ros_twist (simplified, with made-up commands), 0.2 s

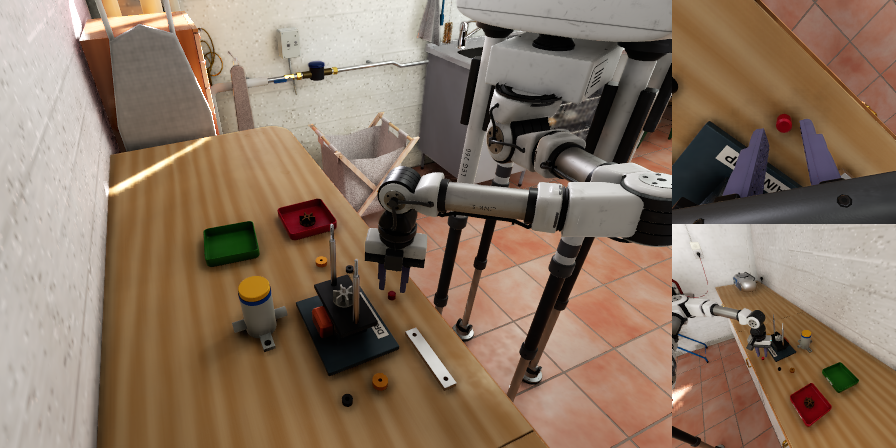R 615 -37 965, 0 0 -100, -53 85 0, 31. Base. Camera 1114 306 1561, -57 -57 -60, -70 72 -2

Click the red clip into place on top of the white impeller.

twist: {linear: {x: -0.002, y: 0.001, z: -0.059}, angular: {x: 0.00, y: 0.00, z: 0.00}}
gripper: {position: 0.031}
cmd_vel: {linear: {x: 0.000, y: 0.000}, angular: {z: 0.00}}
